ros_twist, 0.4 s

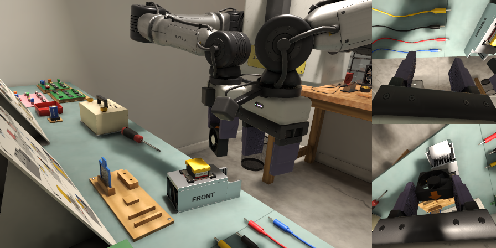R 411 108 159, 0 1 -100, 38 93 0, 59. L 486 284 181, -1 0 -100, -23 -97 0, 60. Camera 826 508 368, -58 -74 -34, -80 60 3

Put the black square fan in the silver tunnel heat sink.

right_twist: {linear: {x: -0.015, y: 0.049, z: -0.052}, angular: {x: -0.01, y: 0.00, z: 0.32}}
right_gripper: {position: 0.054}
left_twist: {linear: {x: 0.000, y: 0.000, z: 0.000}, angular: {x: 0.00, y: 0.00, z: 0.00}}
left_gripper: {position: 0.060}
